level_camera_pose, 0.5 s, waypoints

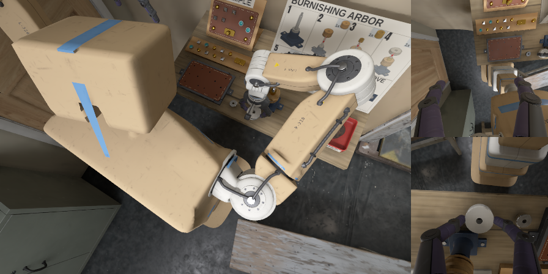R 76 820 333, 0 100 0, -88 0 48, 50, tips 0 -34 146, 0 33 146. L -278 490 545, 0 100 0, 85 0 -53, 126, tips 0 75 146, 0 -74 147. Base. Camera 848, -13 95 28, 99 14 0
R519705333500600500412500548050t500500500i500500500 L430622386500600500585500447126t500500500i500500500 B500500500

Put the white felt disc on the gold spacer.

R521681334500600500412500548033t500512498i500483497
